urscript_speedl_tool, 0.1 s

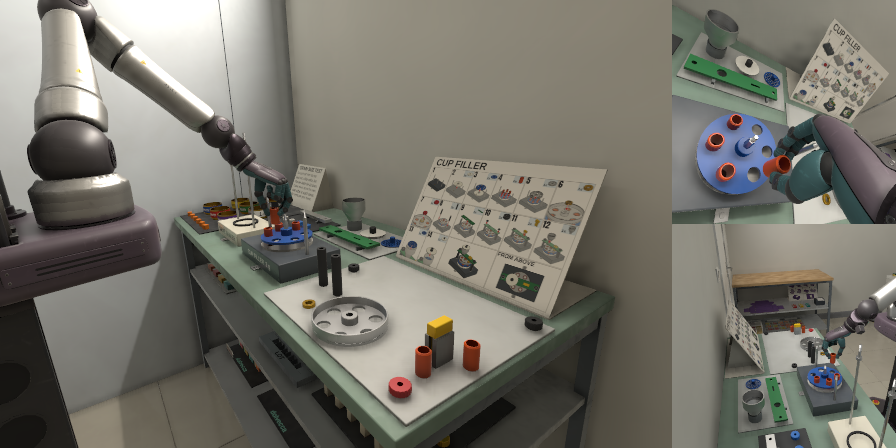R -171 225 932, 1 100 -1, 99 -1 16, 16, tips 15 29 124, 24 61 125, 6 60 125, -10 43 56, -22 42 51. Base. Camera 382, -1 28 96, 100 5 0

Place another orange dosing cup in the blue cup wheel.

speedl(in_tool([-0.002, 0.009, 0.087, 0.00, 0.00, 0.00]), a=5)
rq_move(252)
set_thumb([0.000, 0.000, 0.000])
set_index([0.000, 0.000, 0.000])
set_middle([0.000, 0.000, 0.000])
set_ring([0.000, 0.000, 0.000])
set_little([0.000, 0.000, 0.000])
set_base([0.000, 0.000, 0.00])
